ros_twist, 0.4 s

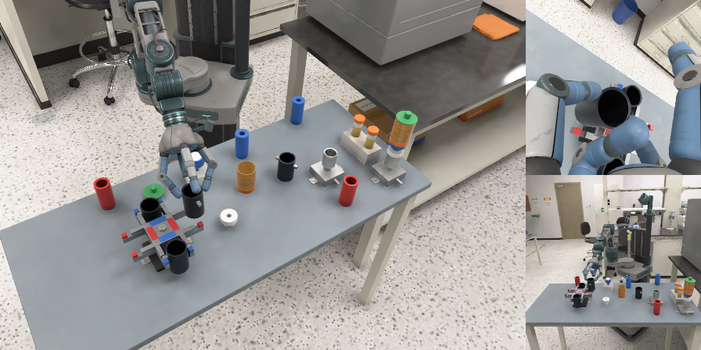R 677 218 200, 64 40 -65, 53 -85 0, 47, tips 0 -33 157, 93 0 158, 0 33 158, 24 0 99. Base. Camera 1386 514 1055, -68 -11 -73, -21 98 4

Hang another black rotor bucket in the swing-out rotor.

twist: {linear: {x: 0.011, y: -0.018, z: -0.005}, angular: {x: 0.00, y: 0.00, z: -0.02}}
gripper: {position: 0.032}
thumb: {thumb_x: 0.000, thumb_y: 0.000, thumb_z: 0.000}
index: {index_x: 0.000, index_y: 0.000, index_z: 0.000}
middle: {middle_x: 0.000, middle_y: 0.000, middle_z: 0.000}
ring: {ring_x: 0.000, ring_y: 0.000, ring_z: 0.000}
cmd_vel: {linear: {x: 0.000, y: 0.000}, angular: {z: 0.000}}
